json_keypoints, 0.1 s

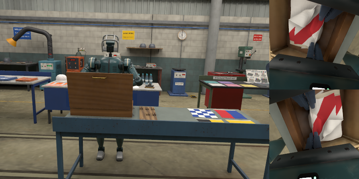R 297 -53 25, 25 14 -96, 97 1 25, 4. L 303 36 28, 27 -15 -95, -96 -2 -28, 4. Base. Camera 2498 341 663, -98 -1 -20, -2 100 3
{"right": {"points": [267.4, -70.9, 139.7, 286.0, -53.6, 21.8, 308.8, -53.3, 27.8]}, "left": {"points": [270.1, 53.5, 141.7, 291.6, 35.8, 24.3, 314.6, 36.1, 30.9]}, "base": [0.0, 0.0, 0.000]}

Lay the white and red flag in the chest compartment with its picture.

{"right": {"points": [267.6, -71.0, 139.6, 287.8, -53.7, 22.2, 307.2, -53.5, 27.2]}, "left": {"points": [270.5, 54.2, 139.9, 293.1, 36.7, 23.0, 312.3, 37.0, 28.4]}, "base": [0.0, -0.1, 0.000]}
